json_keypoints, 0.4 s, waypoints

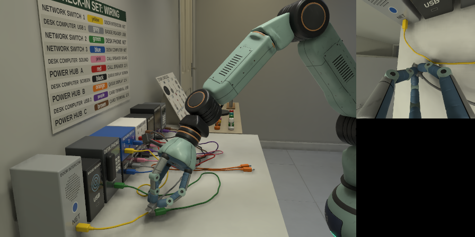R 519 330 61, 37 57 -74, -37 -64 -68, 6, tips 0 -3 144, 14 5 145, -14 6 145. Base. Camera 354 903 381, 18 -96 -22, -98 -19 -1
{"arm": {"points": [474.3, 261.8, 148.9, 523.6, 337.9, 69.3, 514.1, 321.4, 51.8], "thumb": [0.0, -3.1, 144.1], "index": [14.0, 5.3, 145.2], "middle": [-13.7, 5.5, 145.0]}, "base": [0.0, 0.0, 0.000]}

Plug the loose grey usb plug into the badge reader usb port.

{"arm": {"points": [485.9, 292.6, 134.7, 568.3, 335.9, 58.4, 556.6, 328.3, 44.0], "thumb": [0.0, 4.7, 139.8], "index": [0.0, -0.6, 137.9], "middle": [0.6, -0.8, 137.3]}, "base": [0.1, 0.0, 0.000]}
